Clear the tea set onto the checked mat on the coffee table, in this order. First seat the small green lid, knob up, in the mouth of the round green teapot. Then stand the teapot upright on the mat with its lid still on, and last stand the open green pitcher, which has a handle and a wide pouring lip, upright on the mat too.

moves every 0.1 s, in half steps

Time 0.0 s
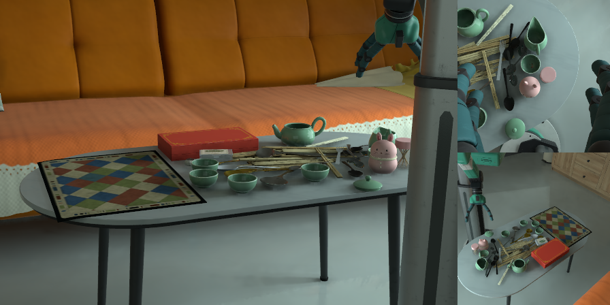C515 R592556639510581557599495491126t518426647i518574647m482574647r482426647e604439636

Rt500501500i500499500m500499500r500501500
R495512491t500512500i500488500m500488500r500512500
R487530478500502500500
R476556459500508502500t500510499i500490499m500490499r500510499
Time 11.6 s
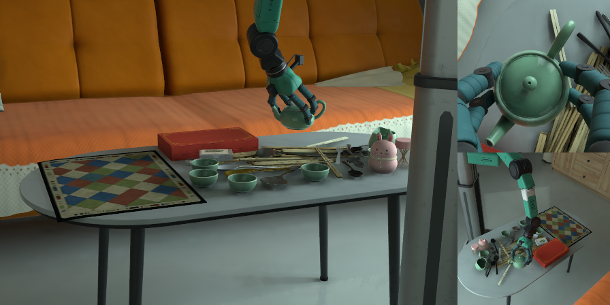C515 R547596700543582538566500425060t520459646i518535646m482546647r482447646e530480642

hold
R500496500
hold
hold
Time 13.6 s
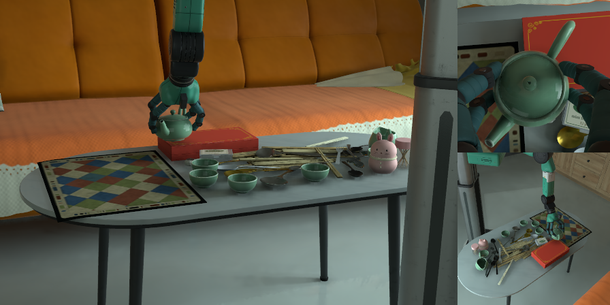C515 R462596662481582554594500533060t520459646i518535646m482546647r482447646e488470617

R379504446500452500500i502470492m502466494r502538496
R381510446500458500500i502470491m502466493r502538495
R392528451500468502500t498517497i502470491m502466493r502539495
R414544462500478502500i502470491m502466493r502539495
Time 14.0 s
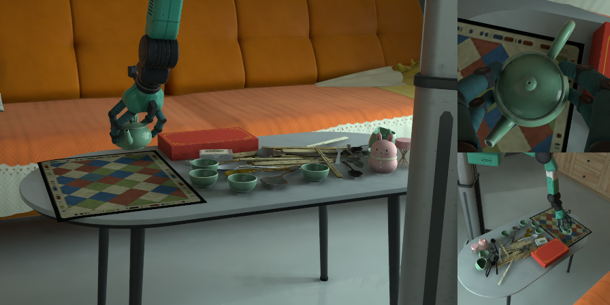C515 R439600651468582547582499557060t519459646i518535646m482546647r482447646e481475608

R446552477i502470492m502466494r502539496
R474548490498496500500i502470492m502466494r502539496
R493538497i502470491m502466493r502539495
R498524500i502470491m502466493r502539495
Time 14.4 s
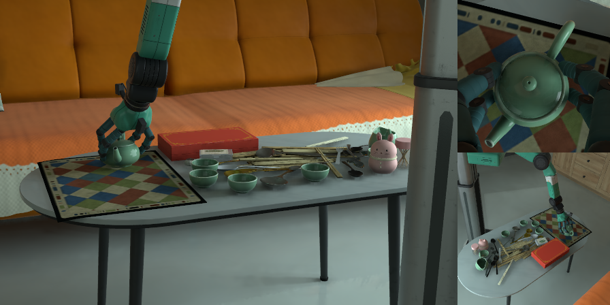C515 R433609649466582545580499560060t519459646i518535646m482546647r482447646e481488603

R498510502i502470491m502466493r502539495
R502506500i502470492m502466494r502539496
R502506500500500500500i502470492m502466494r502539496
Ri502470492m502466494r502539496
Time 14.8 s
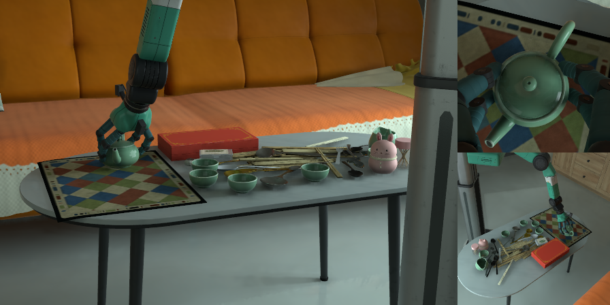C515 R433609649466582546580500560060t519459646i518535646m482546647r482447646e482489602

Ri502470491m502466493r502539495
Rt499509499i501485497m501482498r501520500
Rt499500500i500499500m500500501r500500501
R502496502t500498500i500502500m500502500r500498500
R502482502t500496500i500504500m500504500r500496500
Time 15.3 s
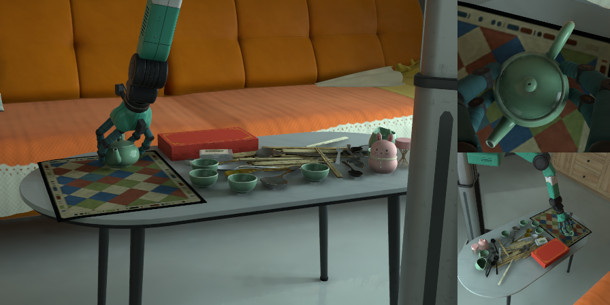C515 R433608649466582546580500560064t519457646i518537646m482549647r482444647e482489603

R502456500t500488500i500516500m500509500r500491500
R500426500t500482500i500525500m500516500r500483500
R523414505500502500500i500520500m500510500r500490500
R562422513500506500500r500500499
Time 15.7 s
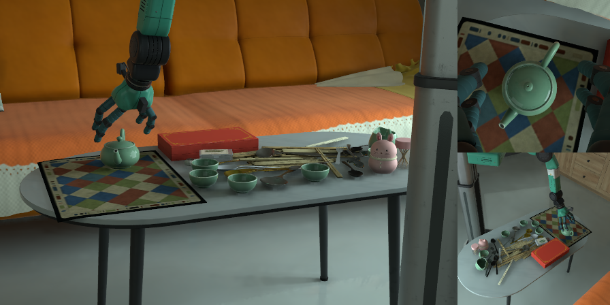C515 R436594650466582546580500559104t519439647i518559647m482562647r482430647e479474605

R602444520500512500500t499499500r500508500
R622472523502516500500r500507500
R633492526502518500500r500504500
R637502525502520502500
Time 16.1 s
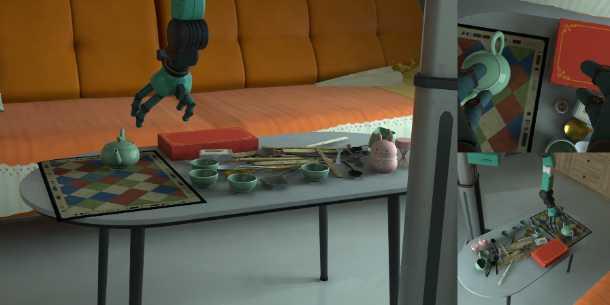C515 R461588655471581550586500550105t518439647i518561646m482561647r482438647e485462615

R637500527502522502500
R637502525502522502500
R635502527504524499500
R633502526504526499500
